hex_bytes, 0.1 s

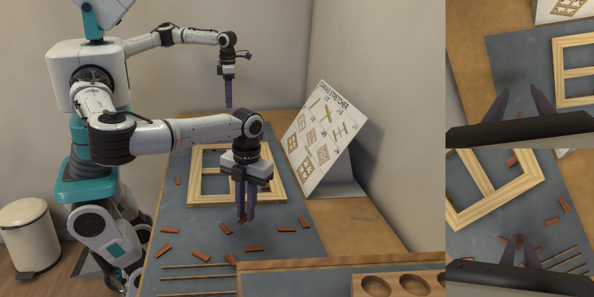R 45 550 709, -1 100 -1, 82 0 -58, 19. L 12 460 1358, 0 100 0, 4 0 -100, 58. Base. Camera 613, -1 45 89, 100 3 0

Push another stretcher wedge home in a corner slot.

8597087E57F580A938E138008008008008008008BC800800800
